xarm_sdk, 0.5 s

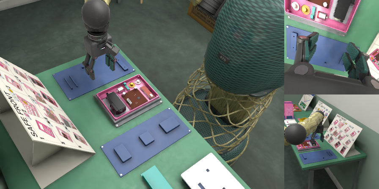R 692 -195 109, 0 3 -100, 100 0 0, 73. Camera 1017 394 799, -43 -46 -78, -79 60 8
arm.set_servo_cartesian([692.0, -195.3, 109.2, 179.9, -1.6, 89.9])
arm.set_gripper_position(555)

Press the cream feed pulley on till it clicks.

arm.set_servo_cartesian([681.9, -230.6, 145.4, 179.9, -0.3, 88.5])
arm.set_gripper_position(850)
